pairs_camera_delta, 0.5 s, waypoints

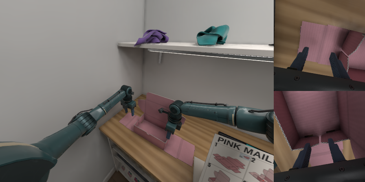R 201 263 562, 0 87 50, 56 -41 72, 43. L -57 171 716, 7 85 52, 82 25 -52, 53. Base. Head 19 31. Camera 592, 0 -86 -51

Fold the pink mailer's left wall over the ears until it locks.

R: position x=+2 y=+10 z=+6 rotation rx=-0.3 ry=-0.1 rz=+0.0 grip=-2 | L: position x=-36 y=+43 z=+53 rotation rx=-3.3 ry=-0.4 rz=+0.6 grip=+5 | base forward=+0 left=+0 turn_left=+0.0
